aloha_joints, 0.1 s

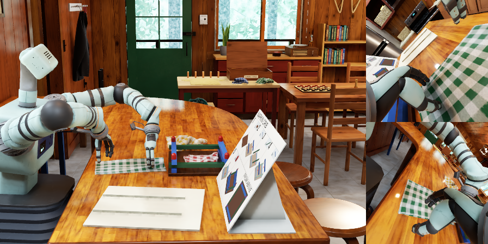R joints 113 69 -91 138 105 -44 36, 351 -45 1073, -4 1 -100, 31 95 0, 54, tips 13 6 104, 17 73 105, 4 73 105. L joints 94 54 -81 98 127 -56 -12, 514 42 1021, 0 0 -100, -13 99 0, 49, tips 13 -8 105, 18 -71 105, 3 -71 105. Torso joints 263. Base. Camera 695 -1695 1626, -3 97 -24, 100 3 0
[1.647, 0.943, -1.422, 1.703, 2.219, -0.974, -0.208, 0.61, 0.013, -0.008, 0.105, 0.018, -0.071, 0.105, 0.003, -0.071, 0.105, 1.976, 1.212, -1.588, 2.407, 1.826, -0.766, 0.620, 0.67, 0.013, 0.006, 0.104, 0.017, 0.073, 0.105, 0.004, 0.073, 0.105, 0.263, 0.000, 0.000, 0.000]

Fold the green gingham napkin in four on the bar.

[1.636, 0.945, -1.424, 1.710, 2.207, -0.965, -0.210, 0.61, 0.013, -0.008, 0.105, 0.018, -0.071, 0.105, 0.003, -0.071, 0.105, 1.976, 1.213, -1.589, 2.407, 1.824, -0.766, 0.621, 0.67, 0.013, 0.006, 0.104, 0.017, 0.072, 0.105, 0.004, 0.073, 0.105, 0.263, 0.000, 0.000, 0.000]
